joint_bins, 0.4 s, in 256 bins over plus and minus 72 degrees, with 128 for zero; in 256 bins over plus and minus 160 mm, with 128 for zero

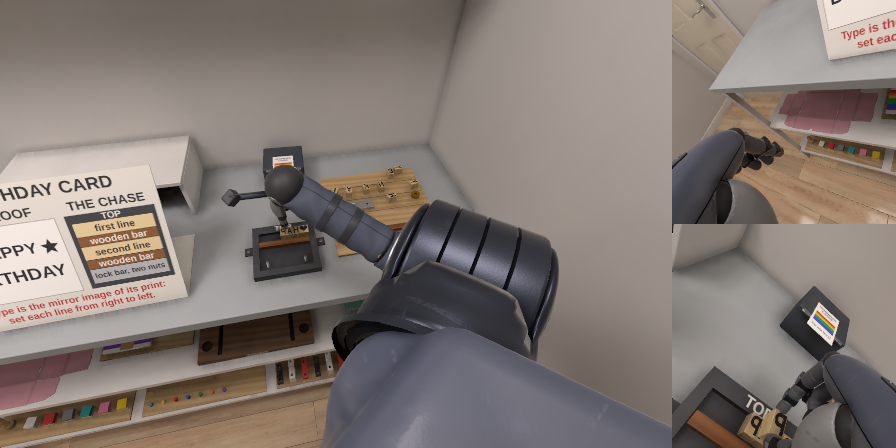R joints 0 35 9 112 9 -88 48, 463 -462 82, 0 0 -100, 68 -73 0, 11, tips 15 29 124, 16 64 126, 7 45 63, -10 42 56, -22 42 51. L joints 57 46 -70 95 38 -62 54, 611 228 99, 0 0 -100, -100 0 0, 96, tips 15 12 123, 21 -106 124, 4 -106 125, -13 -107 122, -28 -104 102. Torso joints 795. Base. Head -60 48. Camera 90 -68 654, 33 -58 -75, -87 -50 0

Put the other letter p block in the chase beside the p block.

135 123 120 120 120 128 133 0 128 128 128 128 128 128 128 128 128 128 128 128 128 128 128 128 128 128 128 128 128 128 255 128 128 128 128 128 128 128 128 128 128 128 128 128 128 128 128 128 128 128 128 128
